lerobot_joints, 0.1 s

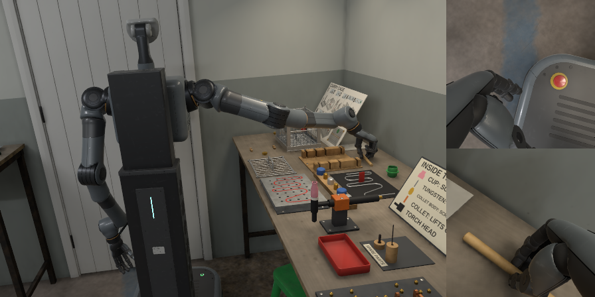R joints -30 67 25 57 48 -50 54, 159 -908 839, 1 0 -100, -1 -100 0, 8, tips 16 31 124, 24 56 125, 6 56 125, -13 40 64. L joints -30 8 -16 63 26 -35 40, 70 200 399, -40 -65 -65, -47 -47 75, 96, tips 17 13 122, 29 -106 123, 6 -107 125, -18 -107 121. Torso joints 638. Base. Camera -1381 -318 1440, 95 3 -32, 1 -100 -7
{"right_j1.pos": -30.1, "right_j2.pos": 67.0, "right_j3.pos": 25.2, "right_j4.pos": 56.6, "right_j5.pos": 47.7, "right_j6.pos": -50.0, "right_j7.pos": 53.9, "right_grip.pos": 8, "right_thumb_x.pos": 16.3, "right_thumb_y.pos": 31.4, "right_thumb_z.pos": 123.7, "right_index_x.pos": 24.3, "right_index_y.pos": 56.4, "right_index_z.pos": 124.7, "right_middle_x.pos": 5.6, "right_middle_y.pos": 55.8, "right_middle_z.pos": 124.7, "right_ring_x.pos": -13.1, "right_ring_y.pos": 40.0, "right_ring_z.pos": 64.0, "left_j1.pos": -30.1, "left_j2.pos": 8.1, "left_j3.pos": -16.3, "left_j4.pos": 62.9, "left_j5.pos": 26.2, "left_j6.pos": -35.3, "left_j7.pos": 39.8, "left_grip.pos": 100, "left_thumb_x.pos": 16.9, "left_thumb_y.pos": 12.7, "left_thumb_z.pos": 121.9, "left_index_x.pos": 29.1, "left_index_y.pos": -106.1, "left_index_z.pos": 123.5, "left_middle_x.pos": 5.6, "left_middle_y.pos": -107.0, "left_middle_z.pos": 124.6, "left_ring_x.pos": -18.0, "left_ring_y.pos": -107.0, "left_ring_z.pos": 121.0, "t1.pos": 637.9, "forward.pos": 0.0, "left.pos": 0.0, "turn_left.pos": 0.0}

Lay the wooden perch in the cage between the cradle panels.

{"right_j1.pos": -34.3, "right_j2.pos": 68.4, "right_j3.pos": 30.2, "right_j4.pos": 60.4, "right_j5.pos": 49.0, "right_j6.pos": -53.4, "right_j7.pos": 53.6, "right_grip.pos": 0, "right_thumb_x.pos": 17.3, "right_thumb_y.pos": 43.1, "right_thumb_z.pos": 121.0, "right_index_x.pos": 24.3, "right_index_y.pos": 50.1, "right_index_z.pos": 122.3, "right_middle_x.pos": 5.6, "right_middle_y.pos": 49.7, "right_middle_z.pos": 122.5, "right_ring_x.pos": -13.1, "right_ring_y.pos": 40.0, "right_ring_z.pos": 61.0, "left_j1.pos": -30.1, "left_j2.pos": 8.2, "left_j3.pos": -16.3, "left_j4.pos": 62.8, "left_j5.pos": 26.4, "left_j6.pos": -35.2, "left_j7.pos": 39.7, "left_grip.pos": 100, "left_thumb_x.pos": 16.9, "left_thumb_y.pos": 12.7, "left_thumb_z.pos": 121.9, "left_index_x.pos": 29.1, "left_index_y.pos": -106.0, "left_index_z.pos": 123.5, "left_middle_x.pos": 5.6, "left_middle_y.pos": -106.9, "left_middle_z.pos": 124.6, "left_ring_x.pos": -18.0, "left_ring_y.pos": -107.0, "left_ring_z.pos": 121.0, "t1.pos": 638.1, "forward.pos": 0.0, "left.pos": 0.0, "turn_left.pos": 0.0}
